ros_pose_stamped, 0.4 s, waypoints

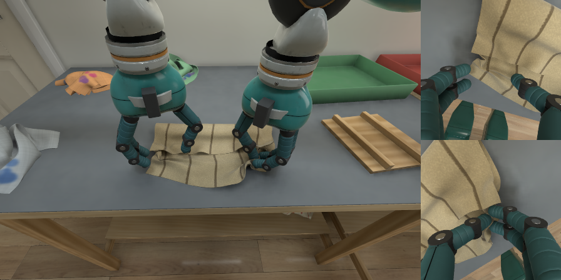R 388 -86 24, 0 0 -100, -61 -79 0, 0, tips 0 -8 142, 12 5 145, -12 5 143. L 389 78 41, 0 2 -100, 30 -95 -2, 54, tips 0 36 145, 12 -35 147, -12 -35 147. Base. Head 0 45. Camera 190 0 265, 71 0 -71, 0 -100 0
right_pose: {position: {x: 0.3876, y: -0.0858, z: 0.0243}, orientation: {x: -0.947, y: 0.323, z: 0.001, w: 0.000}}
right_gripper: {position: 0.0000}
right_thumb: {thumb_x: 0.0000, thumb_y: -0.0079, thumb_z: 0.1422}
right_index: {index_x: 0.0115, index_y: 0.0047, index_z: 0.1448}
right_middle: {middle_x: -0.0115, middle_y: 0.0045, middle_z: 0.1434}
left_pose: {position: {x: 0.3889, y: 0.0781, z: 0.0407}, orientation: {x: -0.988, y: -0.153, z: 0.001, w: 0.009}}
left_gripper: {position: 0.0536}
left_thumb: {thumb_x: 0.0000, thumb_y: 0.0360, thumb_z: 0.1454}
left_index: {index_x: 0.0115, index_y: -0.0346, index_z: 0.1468}
left_middle: {middle_x: -0.0115, middle_y: -0.0349, middle_z: 0.1468}
base: {forward: 0.0000, left: 0.0000, turn_left: 0.000}
head: {pan: -0.002, tilt: 0.785}

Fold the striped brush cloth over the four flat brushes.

right_pose: {position: {x: 0.3875, y: -0.0860, z: 0.0241}, orientation: {x: -0.947, y: 0.323, z: 0.001, w: 0.000}}
right_thumb: {thumb_x: 0.0000, thumb_y: 0.0050, thumb_z: 0.1355}
right_index: {index_x: 0.0115, index_y: -0.0079, index_z: 0.1391}
right_middle: {middle_x: -0.0115, middle_y: -0.0033, middle_z: 0.1397}
left_pose: {position: {x: 0.3889, y: 0.0766, z: 0.0410}, orientation: {x: -0.991, y: -0.130, z: 0.001, w: 0.009}}
left_gripper: {position: 0.0538}
left_thumb: {thumb_x: 0.0000, thumb_y: 0.0359, thumb_z: 0.1458}
left_index: {index_x: 0.0115, index_y: -0.0345, index_z: 0.1467}
left_middle: {middle_x: -0.0115, middle_y: -0.0350, middle_z: 0.1467}
base: {forward: 0.0001, left: -0.0001, turn_left: 0.000}
head: {pan: -0.005, tilt: 0.784}
